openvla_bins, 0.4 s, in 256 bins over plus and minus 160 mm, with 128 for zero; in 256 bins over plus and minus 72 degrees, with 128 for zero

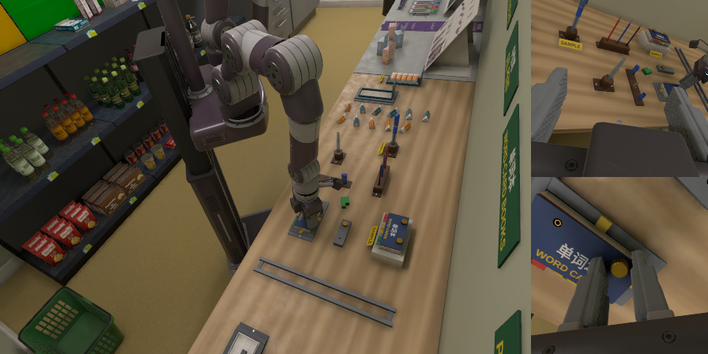R 133 129 934, 17 67 72, 36 64 -68, 25. L 118 -390 1137, 63 67 -39, -72 32 -61, 94. Base. Camera 813, -17 -69 -71

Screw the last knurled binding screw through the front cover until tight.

127 123 122 128 127 127 86 128 128 128 128 128 128 255 128 128 128
